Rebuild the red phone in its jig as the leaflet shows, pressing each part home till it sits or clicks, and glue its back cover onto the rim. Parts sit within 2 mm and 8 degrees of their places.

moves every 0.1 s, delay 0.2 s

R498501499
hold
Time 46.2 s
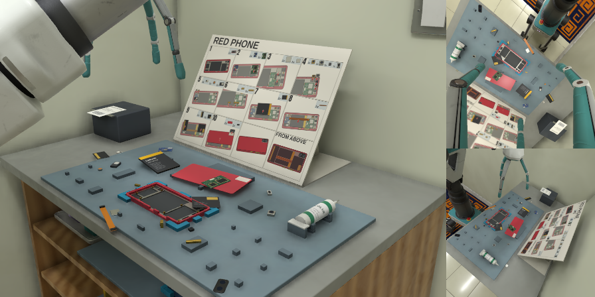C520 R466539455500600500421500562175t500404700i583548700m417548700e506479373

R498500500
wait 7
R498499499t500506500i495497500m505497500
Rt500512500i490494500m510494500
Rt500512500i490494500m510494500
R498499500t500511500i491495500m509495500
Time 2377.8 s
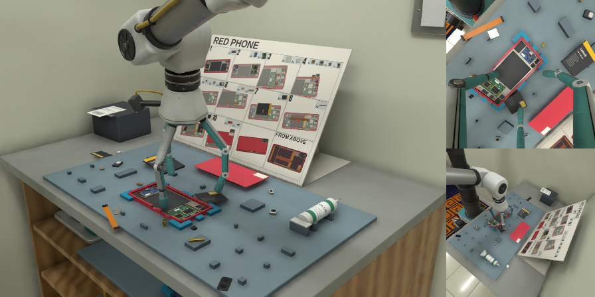C520 R484594448497599515550489586113t500437700i555531700m446531700e515483359

R499507500500500501500m499500500
R499510500499498502500
R497509501499495502500
R496507501499494502500
Rm501501501
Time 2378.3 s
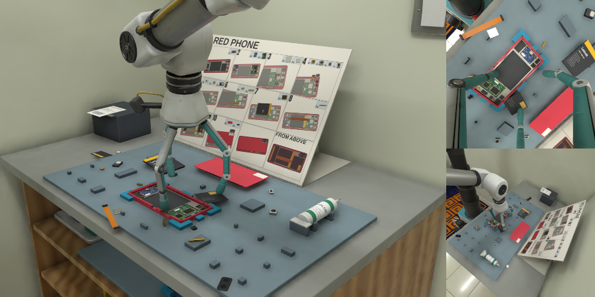C520 R484595448496599515550489586115t500436700i555531700m445531699e515484359

Rm503502501
Rm504503501
Rt500499500m505503501
Rm505503501
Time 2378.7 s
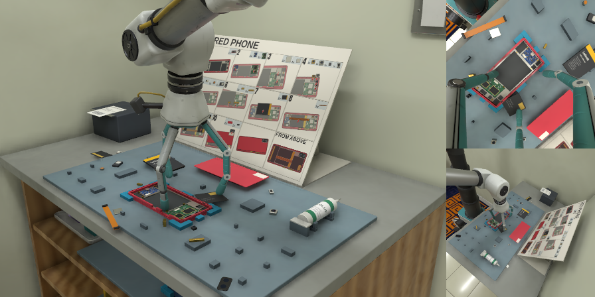C520 R484596448495599513546491588116t500436699i555531700m441530699e515483360

Rm505503502
Rm505503502
hold
Rm505502501
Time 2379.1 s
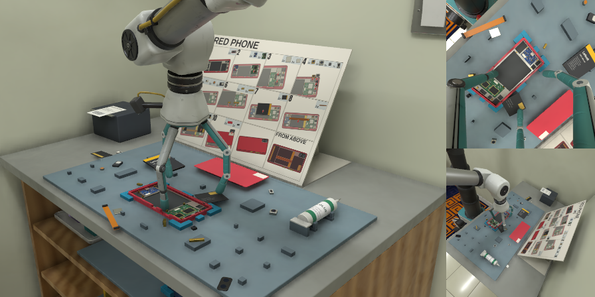C520 R484595448495599513546491588116t500436699i555531700m443532699e515483361

hold
Rt500500501
Rm504500501
hold
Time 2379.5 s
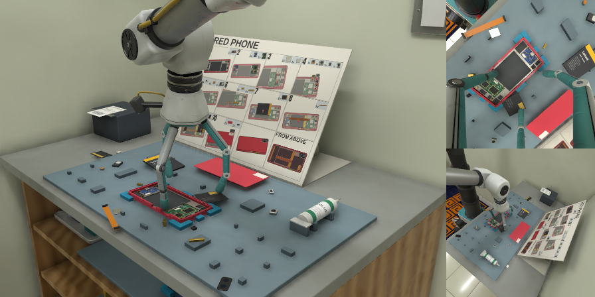C520 R484595448495599513546491588116t500435699i555531700m445534699e515483361

Rt500501500
Rm503499501
Rm503498501
hold
R498504498501501500500
R499499497502504499500m503497502
R499496496502505499500t500502501
R499496497
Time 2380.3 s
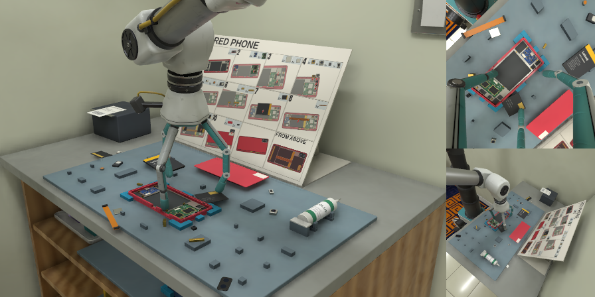C520 R484595448495599513546491588116t500435699i555531700m445534699e515483361

R498497498501502500500m500498500
Rt500499499m498500499
Rm497501499
hold
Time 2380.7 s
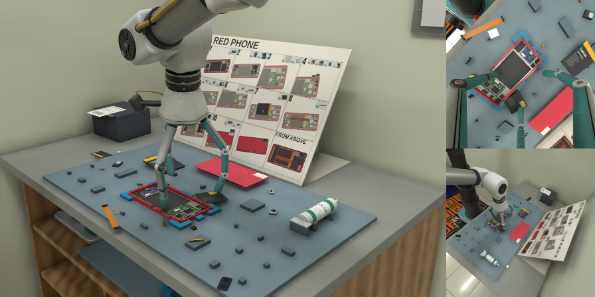C520 R484594448497599515550489586112t500437700i555531700m448531701e515483358

hold
R499505500m499500499
R499509500499499501500
R498510501499497502500
R496508501499494502500
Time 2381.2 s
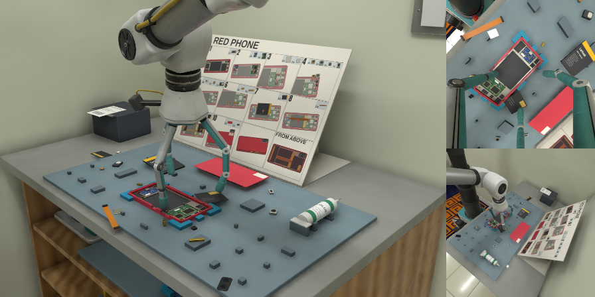C520 R484594448497599515550489586115t500436699i555531700m445532700e515483358

R496507501
Rm502502501
R497506500t500500501
Rm504502502
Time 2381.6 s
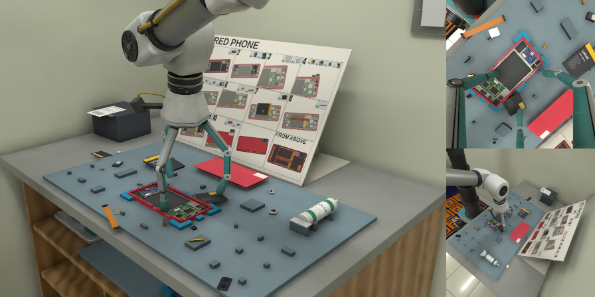C520 R484596448495599514547490588116t500436699i555531700m442531698e515484360

Rm505503502
hold
Rm506503502
hold
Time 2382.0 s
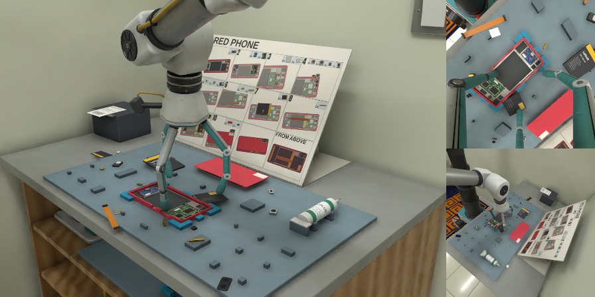C520 R484595448495599513546491588116t500436700i555531700m442531699e515484360

Rm507503501
Rm507504501
Rm508504501
hold
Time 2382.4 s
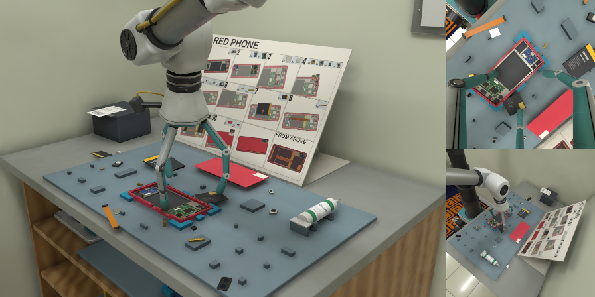C520 R484595448496599513547491588116t500436700i555531700m442531699e515484361

hold
Rm507502502
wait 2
Rm506500501
Rm505499501
hold
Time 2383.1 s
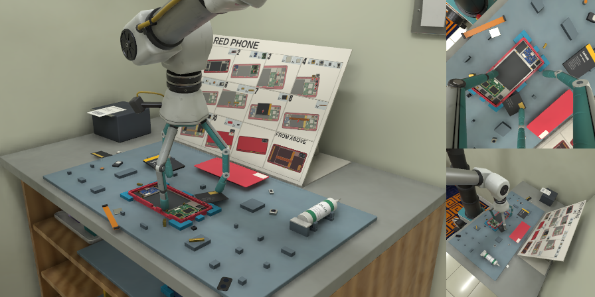C520 R484595448496599513546491588115t500435700i555531700m446535700e515484361

Rt500501500m504498501
Rm503497501
hold
Rm503497501
Rm503496501
hold
Rt500502501m502496501
Rm502495501
hold
Rt500503500m502495500
hold
R498504498501501501500t500504500
R498497497502503500500m502494501
R499494496502504499500m501494501
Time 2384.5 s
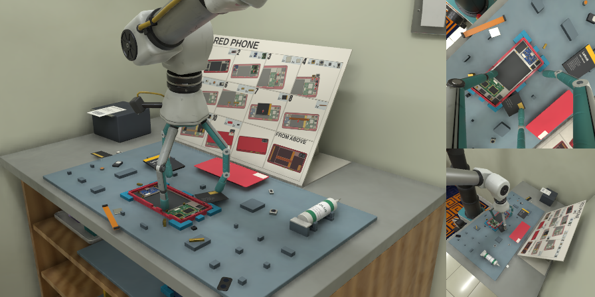C520 R484595449495599513546491588116t500435699i555531700m445534699e515484361

Rm500495501
R498497498501502500500t500499500m499500500
Rt500498500m499503500
R498501500m498504500
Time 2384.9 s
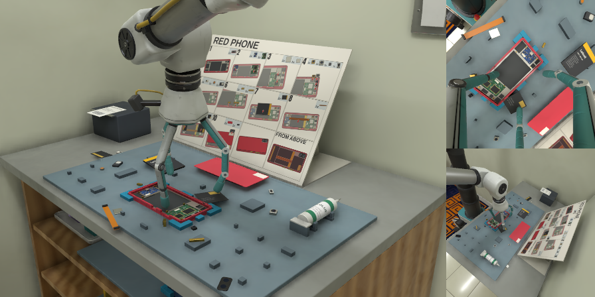C520 R484594448497599515549489587111t500438700i555531700m446528700e515484358

hold
Rt500499500
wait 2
R499506500499500500500
R499510500499500501500e500499508
R498511501499497502500e499501511
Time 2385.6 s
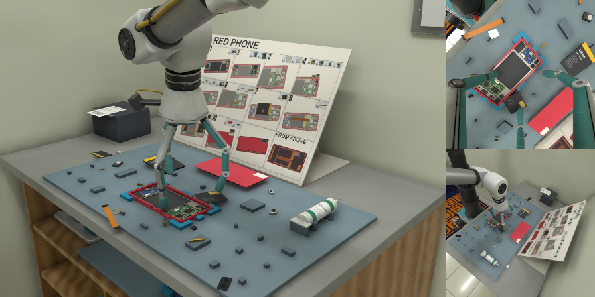C520 R484594448496599515549489586115t500436700i555531700m444532700e515484358

R496508502499494502500
hold
Rm502502500
Rm504503500
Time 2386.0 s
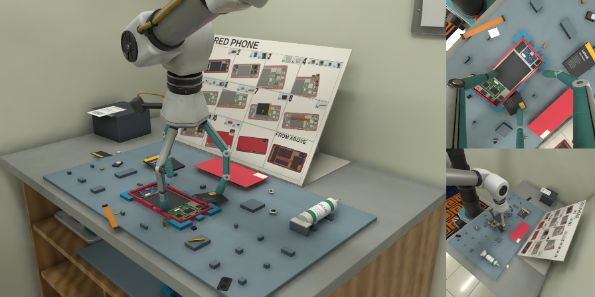C520 R484596448495599514547490588116t500436699i555531700m442530699e515483360

Rm505503501
Rm505503501
Rm505503502
Rm506502502
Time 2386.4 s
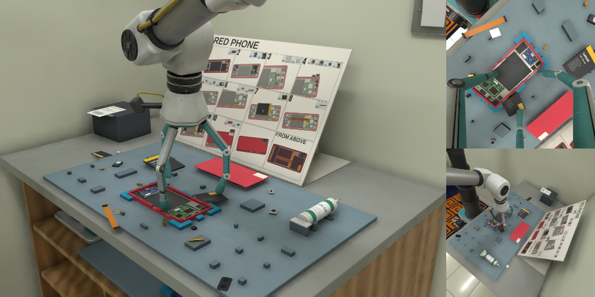C520 R484596448495599513545491589117t500435699i555531700m442531698e515483361

Rt500501501
hold
Rm505501502
Rt500502500m505501502
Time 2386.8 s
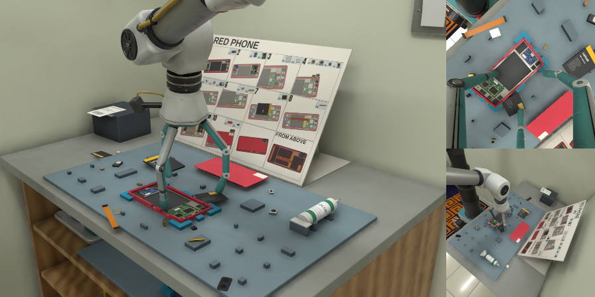C520 R484595448495599513546491589116t500435699i555531700m443533699e515483361

hold
Rm505500501
Rm505499501
Rt500503501
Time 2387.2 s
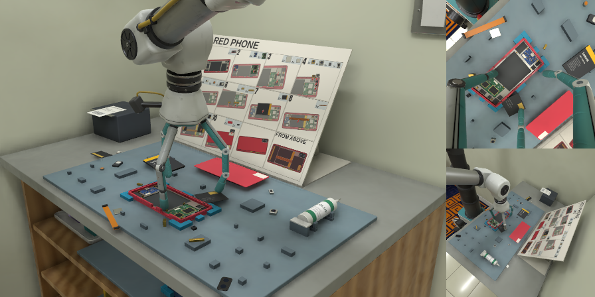C520 R484595448495599513545491589116t500435699i555531700m445534700e515483361

Rm504498501
hold
R498507499m504497501
R499502498502502500500
R499497497502505499500m504497501
R499496496t500503500m503497501
R498496497502503500500
Rt500499500m499499500
R498499500t500498500m497501499
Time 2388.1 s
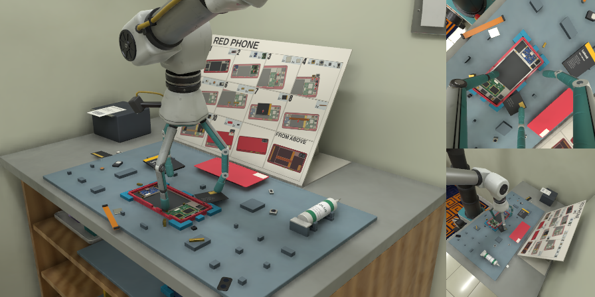C520 R484595448497599514549490587111t500438700i555531700m448532700e515483360

Rm496501499
hold
R499503500t500499500
R499508500499500501500
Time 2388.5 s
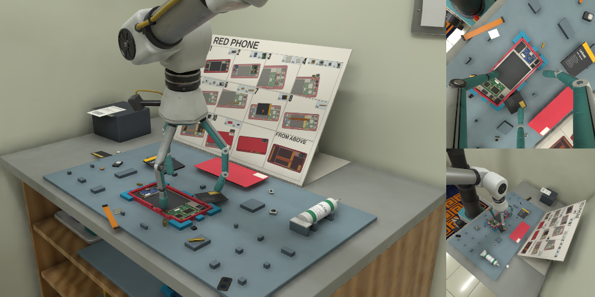C520 R484594448496599515549489586114t500437700i555531700m446532700e515483358

R498510501499498501500
R497509502499495502500
R496508501499494501500
hold
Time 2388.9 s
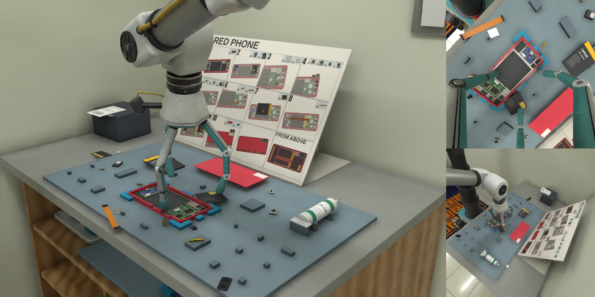C520 R484595448496599514549490586115t500436700i555531700m444531699e515484359

R497507500m503502501
Rt500501500m504503501
hold
Rm505504502
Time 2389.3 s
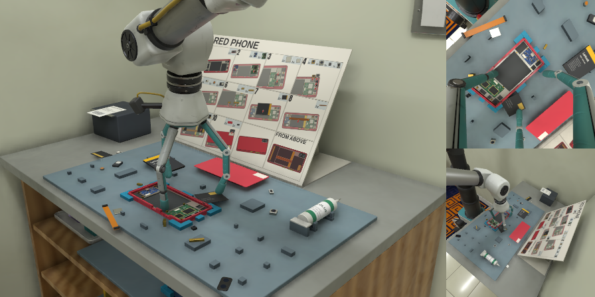C520 R484596448495599513545491589116t500435700i555531700m441530699e515483361

Rm506504502
Rt500501500
Rm507505501
hold
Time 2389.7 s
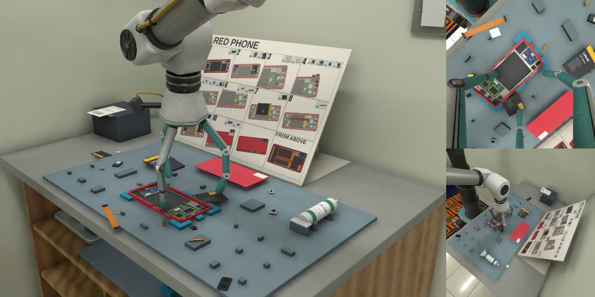C520 R484595448496599512546491589116t500436699i555531700m442530699e515484361

Rm507505501
hold
Rt500501501m506503502
hold
hold
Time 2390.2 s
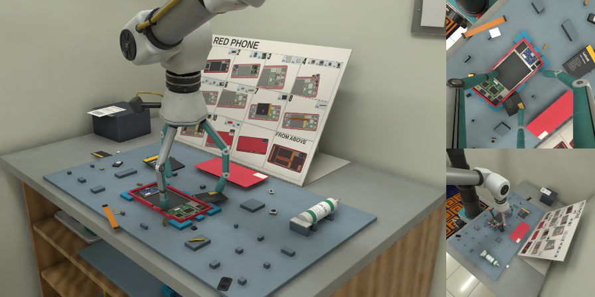C520 R484595448496599512546491589116t500435699i555531700m444534699e515484361

Rt500502501m505500501
hold
Rm504499501
R498505498501500501500m504498501
R499499497502503500500t500503500m503498501
R500496496502505500500m503497501
R499496497502504500500
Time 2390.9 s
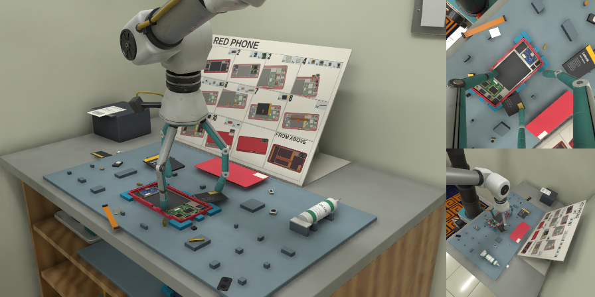C520 R484595448496599513546491589116t500435700i555531700m446535700e515483361

Rt500499500m500497500
Rm497499499
Rm496500499
R499500499
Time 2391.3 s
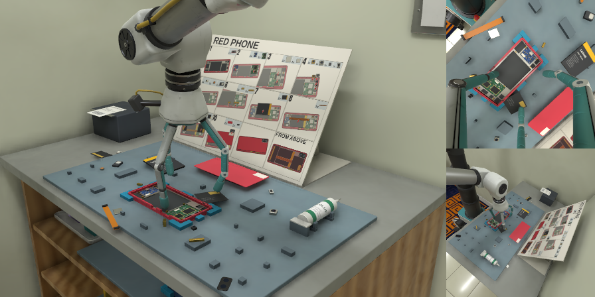C520 R484594448496599515549489586112t500437700i555531700m448531700e515483359

R499501499
R499505499
R499509500499500501500
R498510501499497502500
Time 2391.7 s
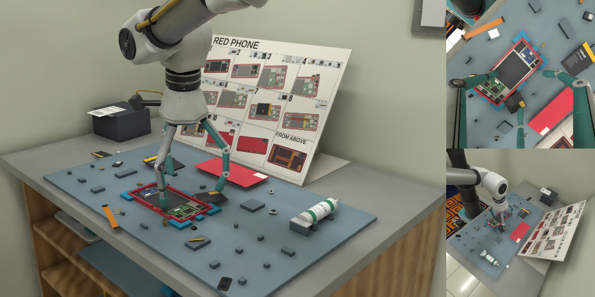C520 R484594448496599515549489586114t500436700i555531700m445532700e515483358

R496508502499494502500
Re500498509
hold
Rm503503501
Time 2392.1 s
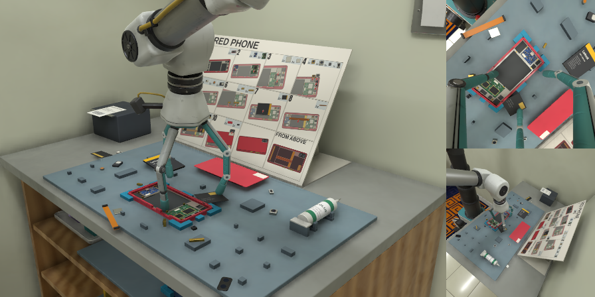C520 R484596448495599513546491588115t500436700i555531700m442530699e515484360

Rm504504501
Rm505504502
hold
Rm505503502
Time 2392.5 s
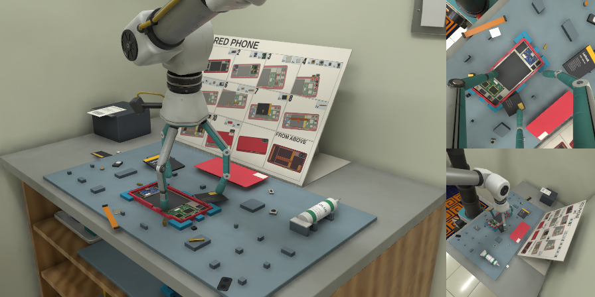C520 R484596448495599513545491589116t500436699i555531700m442531699e515483361

hold
Rm505502501
hold
hold
